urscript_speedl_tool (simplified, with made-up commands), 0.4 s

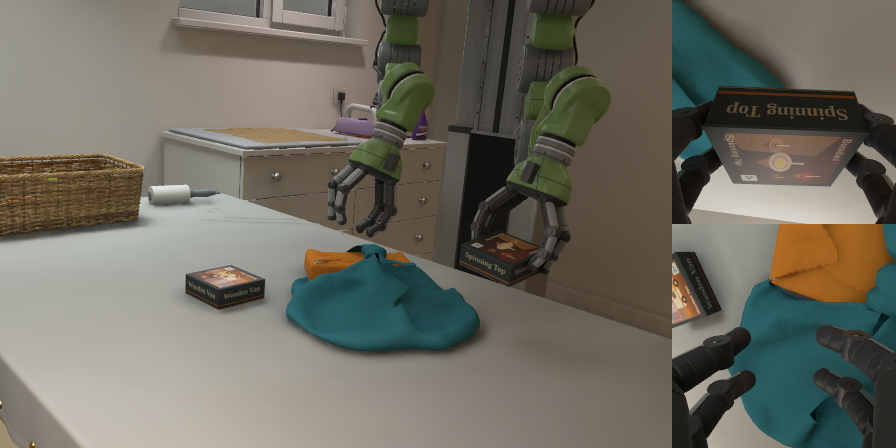R 48 259 1111, -32 92 -20, 83 38 40, 46, tips 18 -31 146, 18 31 147, -18 31 146, -18 -31 146. L 288 253 959, -31 94 -14, 66 11 -74, 86, tips 18 52 146, 18 -50 146, -18 -51 147, -18 52 146. Camera 1123, 2 23 97, 100 -7 0

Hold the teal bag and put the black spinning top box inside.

right: speedl(in_tool([-0.150, 0.153, 0.018, -0.02, 0.01, -0.25]), a=5)
right: rq_move(162)
right: set_thumb([0.000, 0.000, 0.000])
right: set_index([0.000, 0.000, 0.000])
right: set_middle([0.000, 0.000, 0.000])
right: set_ring([0.000, 0.000, 0.000])
left: speedl(in_tool([0.028, 0.124, -0.024, 0.01, 0.02, -0.05]), a=5)
left: rq_move(110)
left: set_thumb([0.000, 0.000, 0.000])
left: set_index([0.000, 0.000, 0.000])
left: set_middle([0.000, 0.000, 0.000])
left: set_ring([0.000, 0.000, 0.000])
